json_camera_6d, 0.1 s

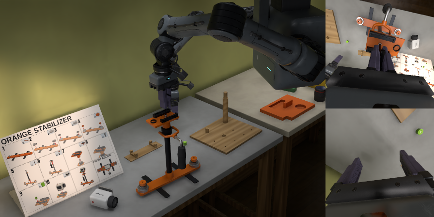R 48 17 2030, 6 89 46, 16 44 -88, 94. L 9 -17 1580, 6 89 46, -76 33 -55, 8. Base. Camera 1049, -6 -89 -46
{"right": {"position": [0.048, 0.017, 2.030], "rotation": [0.986, -0.126, 0.113, 0.158, 0.444, -0.882], "gripper": 0.094}, "left": {"position": [0.009, -0.017, 1.580], "rotation": [0.643, 0.317, -0.697, -0.764, 0.333, -0.553], "gripper": 0.008}, "base": [0.000, 0.000, 0.000]}

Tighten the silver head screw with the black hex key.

{"right": {"position": [0.048, 0.017, 2.030], "rotation": [0.986, -0.126, 0.113, 0.158, 0.444, -0.882], "gripper": 0.094}, "left": {"position": [0.009, -0.016, 1.580], "rotation": [0.243, 0.433, -0.868, -0.968, 0.161, -0.191], "gripper": 0.000}, "base": [0.000, 0.000, 0.000]}
